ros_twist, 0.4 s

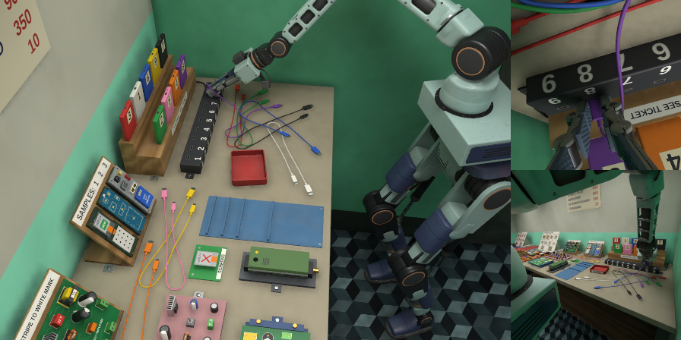R 664 -402 61, 74 -21 -64, 29 96 2, 15. Base. Camera 774 960 1044, -13 -69 -71, -98 18 0

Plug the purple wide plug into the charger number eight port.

twist: {linear: {x: 0.001, y: 0.000, z: -0.001}, angular: {x: 0.00, y: 0.00, z: 0.00}}
gripper: {position: 0.025}
cmd_vel: {linear: {x: 0.000, y: 0.000}, angular: {z: 0.000}}
